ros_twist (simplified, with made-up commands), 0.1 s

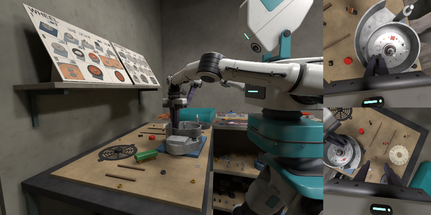R 428 -321 1063, 37 5 -93, 14 -99 0, 54. L 493 -101 941, 0 0 -100, -89 46 0, 12. Base. Camera 413 709 1153, 18 -98 -11, -98 -18 -3

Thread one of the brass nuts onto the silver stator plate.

right_twist: {linear: {x: 0.000, y: 0.000, z: 0.000}, angular: {x: 0.00, y: 0.00, z: 0.00}}
right_gripper: {position: 0.054}
left_twist: {linear: {x: 0.000, y: 0.000, z: 0.000}, angular: {x: 0.01, y: 0.00, z: -2.08}}
left_gripper: {position: 0.000}
cmd_vel: {linear: {x: 0.000, y: 0.000}, angular: {z: 0.00}}
